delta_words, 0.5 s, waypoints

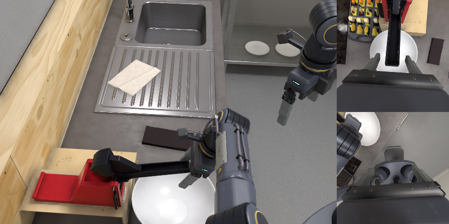R 306 582 579, 0 100 0, 75 0 66, 110. L 52 820 561, -45 89 3, 7 0 100, 72. Camera 1970, 1 72 69, 100 -1 0

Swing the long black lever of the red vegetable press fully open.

R left 1 L right 13 up 55 near 14 tipright 7 open 38
